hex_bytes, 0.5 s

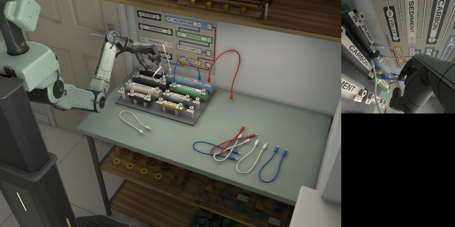R -122 1061 1624, 57 65 -51, 67 -1 74, 12, tips 22 34 128, 23 79 131, 8 53 90, -13 48 80. Base. Camera 1249, -3 65 76, 100 4 0

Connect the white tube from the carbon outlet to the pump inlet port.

9477FB74B856780B49F8880082B7F78077D27EE8097FF7F08018047F3800800800
